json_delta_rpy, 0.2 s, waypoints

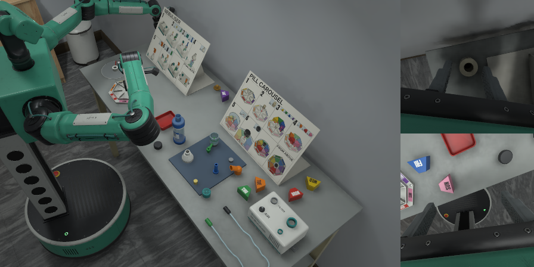R 437 -122 203, 0 1 -100, 0 -100 -1, 110. L 785 513 38, 32 -6 -95, -15 -99 1, 51. Base. Camera 263 -1215 1239, 26 60 -76, 92 -39 1

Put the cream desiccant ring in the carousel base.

{"right": {"position": {"x": 0.0, "y": 0.1, "z": -0.2}}, "left": {"position": {"x": 3.1, "y": 0.1, "z": -9.8}, "rotation": {"roll": 0.1, "pitch": 0.0, "yaw": 0.0}}}
